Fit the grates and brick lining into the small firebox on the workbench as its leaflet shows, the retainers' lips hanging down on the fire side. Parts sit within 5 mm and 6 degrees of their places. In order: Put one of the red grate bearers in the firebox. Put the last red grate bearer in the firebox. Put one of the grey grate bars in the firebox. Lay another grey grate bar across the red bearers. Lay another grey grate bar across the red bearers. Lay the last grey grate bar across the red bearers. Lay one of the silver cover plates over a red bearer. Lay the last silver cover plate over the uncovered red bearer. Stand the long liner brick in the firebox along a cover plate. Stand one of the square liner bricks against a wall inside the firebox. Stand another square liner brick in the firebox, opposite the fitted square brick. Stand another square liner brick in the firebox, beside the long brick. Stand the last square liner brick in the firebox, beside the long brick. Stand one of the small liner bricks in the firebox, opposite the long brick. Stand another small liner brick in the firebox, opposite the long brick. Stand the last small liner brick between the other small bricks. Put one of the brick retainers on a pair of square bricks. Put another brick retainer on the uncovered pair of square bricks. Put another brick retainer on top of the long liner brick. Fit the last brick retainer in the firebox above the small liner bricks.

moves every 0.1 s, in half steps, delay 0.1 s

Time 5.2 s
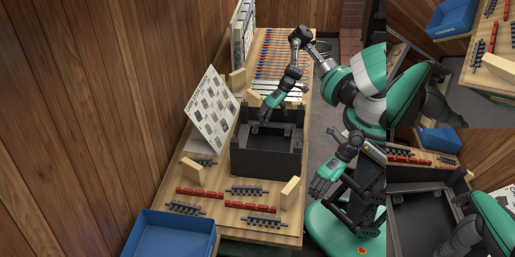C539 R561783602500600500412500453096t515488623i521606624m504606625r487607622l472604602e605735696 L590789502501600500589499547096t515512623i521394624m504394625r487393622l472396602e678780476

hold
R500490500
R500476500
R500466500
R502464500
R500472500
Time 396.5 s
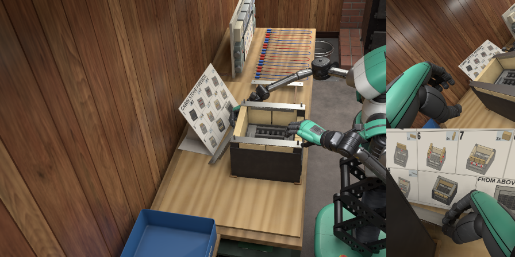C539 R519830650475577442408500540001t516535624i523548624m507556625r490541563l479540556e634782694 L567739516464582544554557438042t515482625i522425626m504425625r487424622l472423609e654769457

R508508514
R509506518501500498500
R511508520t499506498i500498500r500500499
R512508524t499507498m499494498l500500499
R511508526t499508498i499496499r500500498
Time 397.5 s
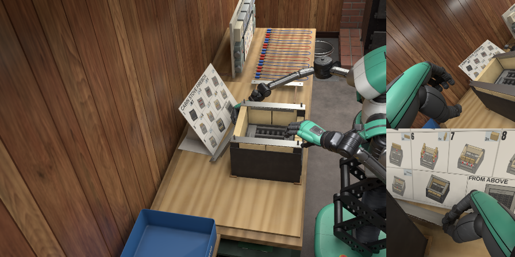C539 R521829655475577441408501540000t517539624i523548625m507556626r490542560l479540554e637782697 L567739516464582544554557438042t515482625i522425626m504425625r487424622l472423609e654769457

R505508511t500513495i498494497m498491495l500501499
R505508513t500514495i498493497r500500499l500500499
R506508517t500515494m498490495r500500499
R509510520t501516493i498492496m499489494r499501498l500500499
R513510526t501517493
R513510527l500501499
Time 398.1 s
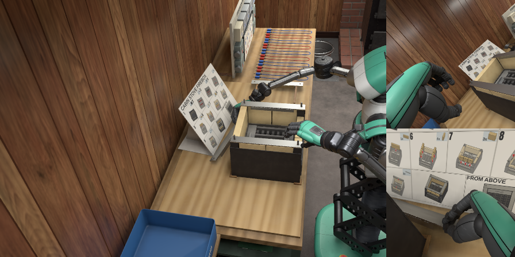C539 R522829656475577441408500540000t516539623i523547625m507556626r490542558l478541553e638782697 L567739516464582544554557438042t515482625i522425626m504425625r487424622l472423609e654769457

R513510527r500500499
R514510529
R516508531
R516508529e515492510
R513508527
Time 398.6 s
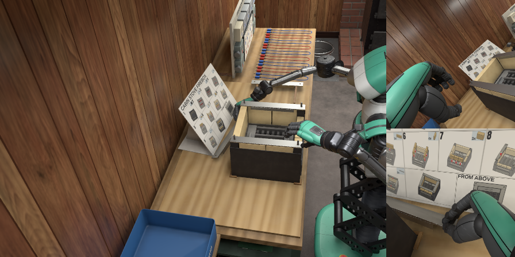C539 R525829661475577442408500540000t517539623i523547624m507556626r490543556l478542551e642782699 L567739516464582544554557438042t515482625i522425626m504425625r487424622l472423609e654769457

R513508526
R511510520
R508510514
hold
hold
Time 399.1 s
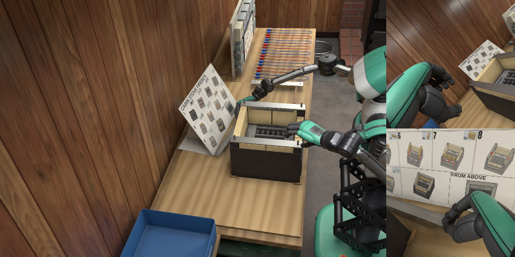C539 R527829664475577441408500540000t517539623i523547624m507556626r490543556l478542551e644781701 L567739516464582544554557438042t515482625i522425626m504425625r487424622l472423609e654769457

R508508514
R511508518501502498500
R513508519501504498500
R514510521
R519508526501504498500
